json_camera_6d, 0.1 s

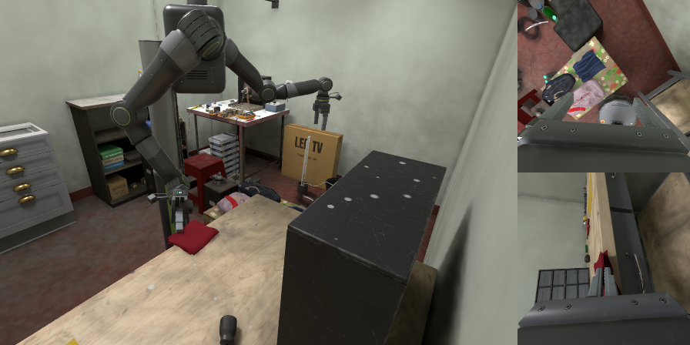R -244 176 828, 24 63 -74, -23 78 58, 3. L 326 -255 1438, -3 90 44, 13 44 -89, 110. Camera 534, 3 -90 -44
{"right": {"position": [-0.244, 0.176, 0.828], "rotation": [-0.943, -0.030, -0.332, -0.230, 0.779, 0.583], "gripper": 0.003}, "left": {"position": [0.326, -0.255, 1.438], "rotation": [0.992, -0.029, 0.125, 0.125, 0.436, -0.891], "gripper": 0.110}}

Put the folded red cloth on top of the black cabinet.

{"right": {"position": [-0.245, 0.177, 0.828], "rotation": [-0.942, -0.030, -0.334, -0.234, 0.772, 0.592], "gripper": 0.043}, "left": {"position": [0.326, -0.255, 1.438], "rotation": [0.992, -0.029, 0.125, 0.125, 0.435, -0.892], "gripper": 0.110}}
